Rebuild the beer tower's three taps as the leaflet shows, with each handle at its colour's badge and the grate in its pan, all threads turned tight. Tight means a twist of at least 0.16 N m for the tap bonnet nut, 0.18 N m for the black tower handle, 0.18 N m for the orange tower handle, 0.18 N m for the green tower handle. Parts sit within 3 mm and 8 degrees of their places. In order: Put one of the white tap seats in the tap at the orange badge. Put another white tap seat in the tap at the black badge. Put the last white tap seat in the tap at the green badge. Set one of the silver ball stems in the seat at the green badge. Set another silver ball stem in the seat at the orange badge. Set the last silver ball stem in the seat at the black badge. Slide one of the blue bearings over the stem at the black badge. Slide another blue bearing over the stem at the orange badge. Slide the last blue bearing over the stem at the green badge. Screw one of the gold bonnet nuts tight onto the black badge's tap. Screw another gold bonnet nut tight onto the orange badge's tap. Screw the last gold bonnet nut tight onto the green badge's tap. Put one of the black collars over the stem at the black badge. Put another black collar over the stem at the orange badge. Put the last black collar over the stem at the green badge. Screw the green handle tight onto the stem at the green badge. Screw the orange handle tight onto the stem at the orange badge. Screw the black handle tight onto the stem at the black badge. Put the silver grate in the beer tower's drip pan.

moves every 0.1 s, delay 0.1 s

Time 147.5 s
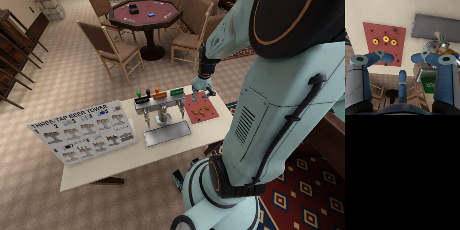C559 R537627355500600499400500509041t500471633i525514633m476514632e538511288

R531537520501494499500
R531538519501494499500
R530538519501494500500
R529539518501494500500
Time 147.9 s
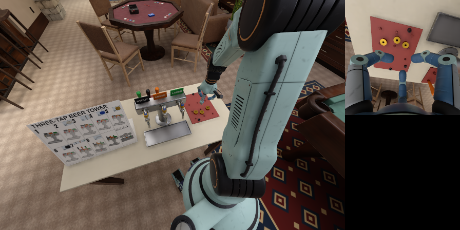C559 R551643363500600500400500500041t500471633i525514633m476514632e542518304

R528540518501495499500
R526539516501496499500
R523538514500496499500
R516530510501497499500
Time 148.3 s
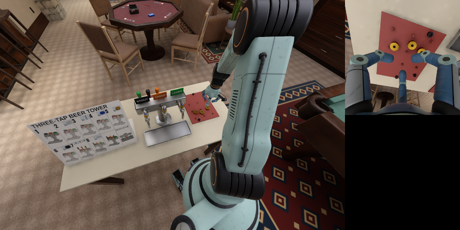C559 R563660371500600500400500492041t500471633i525514633m476514632e549530319

R508522505501498500500
R502512501
R500505500
R500502500
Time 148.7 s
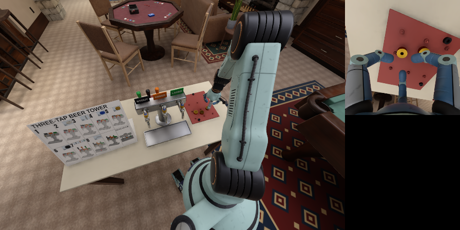C559 R568670374500600500401500489041t500471633i525514633m476514632e552537325

hold
hold
hold
R500508500
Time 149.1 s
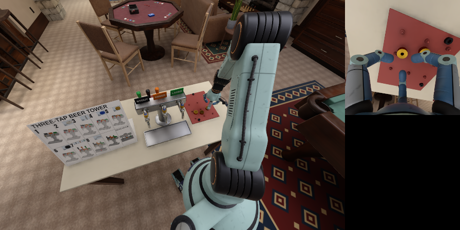C559 R568670374500600500401500489041t500471633i525514633m476514632e552537326

R500516501
R500521501
R500521501
R500518500500500499500
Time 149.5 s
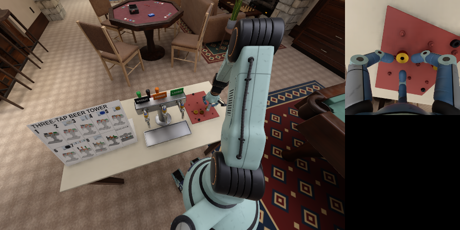C559 R568677374500600500401500489041t500471633i525514633m476514632e553541329

R500515500
R500510500
R500506500
hold
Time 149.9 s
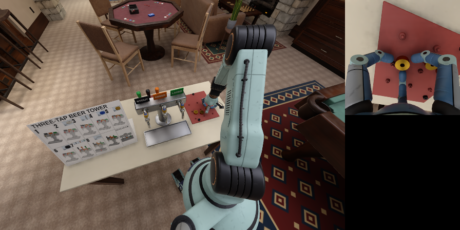C559 R568683374501600500401501489041t500471633i525514633m476514632e553546332

R500501500
Rt500507500i496498500m504497500
hold
Ri496498500
Rt500503500i496498500m504498500
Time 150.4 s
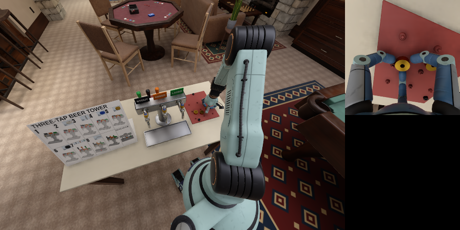C559 R568683374501600500401501489034t500476633i522513633m478513632e553546332

Rt500502500i496498500m504498500
Rt500503500i496497500m504498500
Rt500500499i498499499m502499499
Rt500503497i494497496m506497496
Rt500504497i492496495m508496495
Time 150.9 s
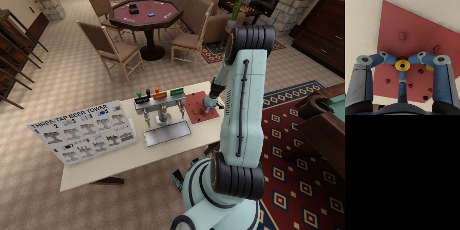C559 R568683374501600500401501489027t500479633i519511633m481511633e553546332

Rt500504497
Ri494496496m506496496
hold
hold
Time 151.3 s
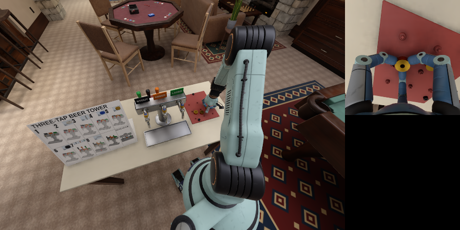C559 R568683374501600500401501489026t500479632i518510632m482510631e553546332

R500493500m506497497
R500484500500499500500
R499471499500498500500
R498460498500496500500
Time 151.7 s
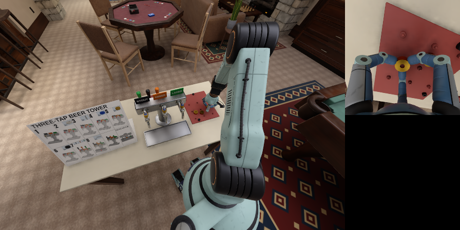C559 R568679374501600500401501488026t500479632i518510632m482510631e553544331

R495451497500493500500i493497496
R491447495500490500500m506496497
R486448493499488500500t500505497i492496495m507496496
R481449489499486501500t500506497i491496495m508495495
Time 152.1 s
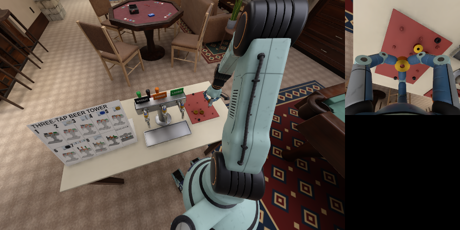C559 R565657372501600501403501476026t500479632i518510632m482510631e550530320

R477453485499485501500i491495495m509495495
R475455482499484500500
R472458478499482500500
R470462474499482500500
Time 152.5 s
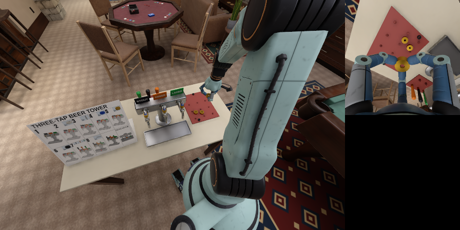C559 R555637365501600501411501455025t500479632i518510631m482509631e544518303

R468465470500480500500
R467470468500479501500
R465473467499477501500
R463476467499475500500
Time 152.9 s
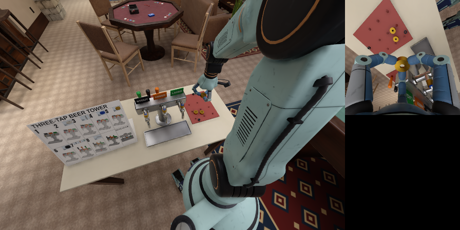C559 R541623352501600501428501430025t500479632i518510631m482509631e539509284

R460478469499473500500
R457481471499472501500
R453484475499470501500
R450487479499469501500
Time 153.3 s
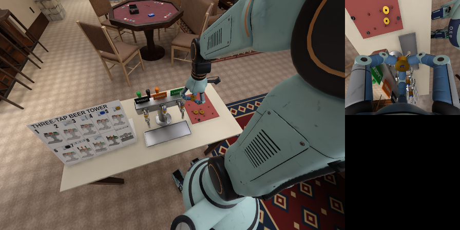C559 R523613339501600501462502407025t500479632i518510631m482509631e538505268

R448490484499469501500
R446492488499468501500
R444494491499469501500
R443497493499471501500
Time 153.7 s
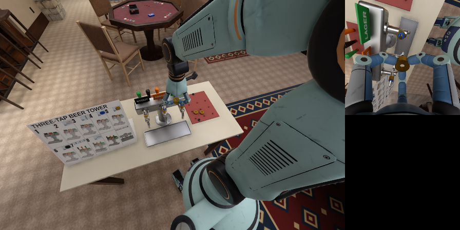C559 R501609333501600501508501400025t500479632i518510631m482509631e539505265

R443501492499473501500
R444504491499474501500
R448508489500476501500
R453513487500478501500
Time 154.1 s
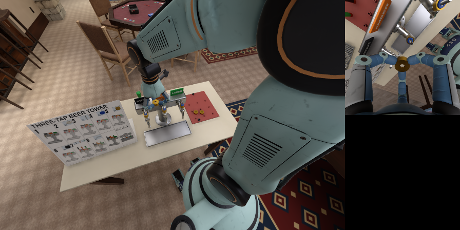C559 R477609329501600501546500411025t500479632i518510631m482509631e532507273

R467516489499485501500
R484516494499492501500
R494512498t500505498i493496496m507496496
R497506499500499501500t500504499i495497497m505497497
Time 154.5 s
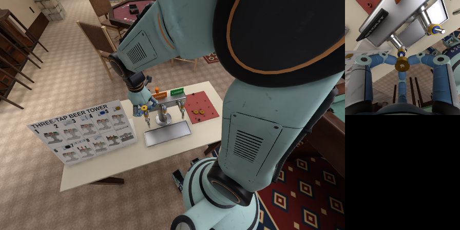C559 R466616325501600500562500422025t500479632i518510631m482509631e525510278

R499502499500499501500
Rt500504498
hold
hold
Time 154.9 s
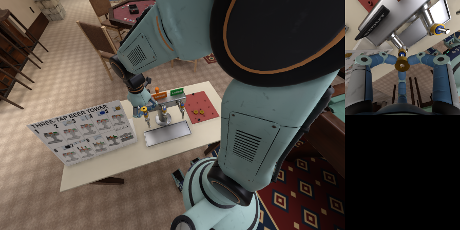C559 R465617325500600500563500422026t500479632i518510631m482509631e524510279

hold
R499501500
R499503500
R499505501
R500506501
R500506500
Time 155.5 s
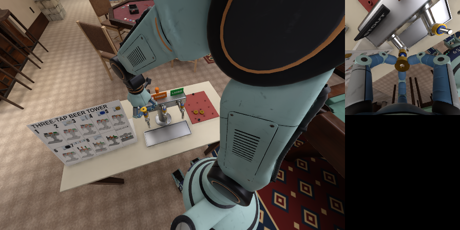C559 R465618325500600500563500422026t500479632i518510631m482509631e523510279

R500505499
R500505500
R500505500
R500505500
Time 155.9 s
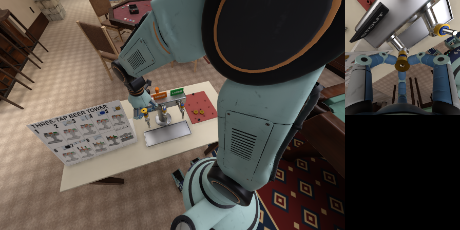C559 R465620325500600500563500422026t500479632i518510631m482509631e522511280

R500506500
R500506500
R500505500
R500505500
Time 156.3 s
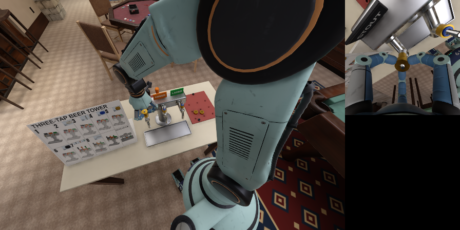C559 R465623325500600500563500422026t500479632i518510631m482509631e521511281

R501505500
R501504500
R500503500
R500502500
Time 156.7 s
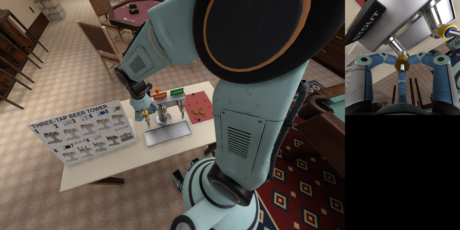C559 R465625325500600500563500422026t500479632i518510631m482509631e521512281

hold
R500501500
hold
Rt500504498i495496497m506496496
R500501500500513500500t500505498i494495497m507495496
R500501500500535500500
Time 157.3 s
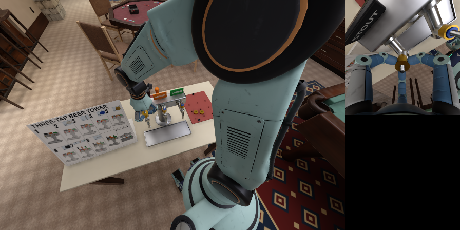C559 R465625325500600500561500421026t500479631i518509631m481509631e520512282

R500501500500550500500i494496497
R500501501499555500500t500504498m506496497
R500501501499557500500i494497497
R500501501500557500500
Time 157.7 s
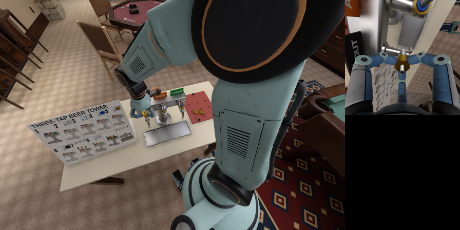C559 R465625325500600500494500400025t500479631i518509631m482509632e520512282

R500501500500556500500
R500501500500555500500t500503499
R500501501499555500500
R500501501499556500500
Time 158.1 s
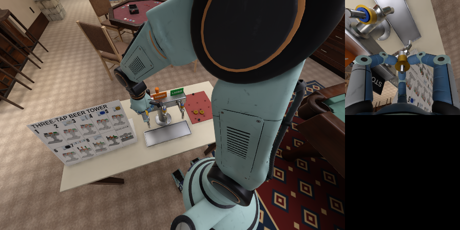C559 R465625325500600500421501438025t500479631i518509631m482509632e520512282

R500501500500555500500
R500501500500556500500
R500501500500557500500
R500501500500557500500
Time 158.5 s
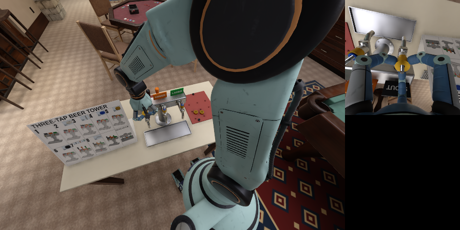C559 R465626325500600500401500516026t500479631i519509631m482509632e520512282

R500501500500555500500i494497498
R500501500500555500500
R500501500500555500500
R500501500500555500500
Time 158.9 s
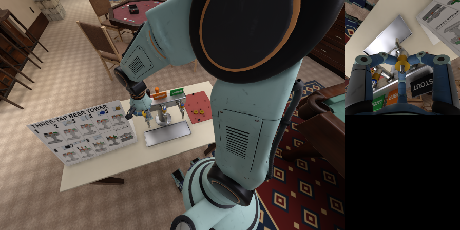C559 R465626325501600500446500584026t500479632i519509632m482509632e520512282

R500501500500556500500
R500501500500557500500
R500501500500556500500
R500501500500555500500
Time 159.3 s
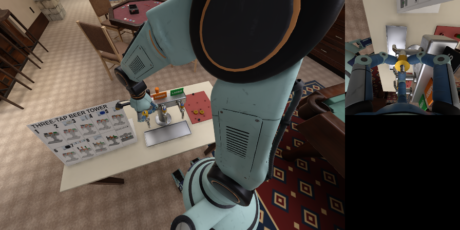C559 R465626325500600500525500597026t500479632i519509632m482509632e520512282

R500501500500556500500
R500501500500555500500
R500501500500556500500
R500501501500556500500
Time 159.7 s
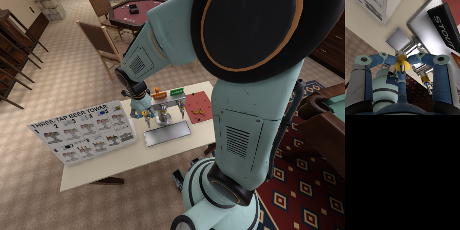C559 R465626325500600500589500546026t500479632i519509632m482509632e520512282

R499501501500555500500t500502499i497499498m503498498
R499501500500556500500t500501500i500500501m501500500
R500501500500532500500t500498500i502501500m499501500
R500501501500486499500t500496500i503501500m498501500
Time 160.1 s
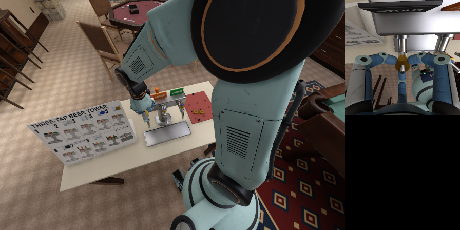C559 R465626325499600500595501469027t500479632i519510632m481510632e520512282

R500501501500455499500t500497500
R500500500500446500500
R500500500500444500500m499500499
R500500500500444500500i500501500m499501500
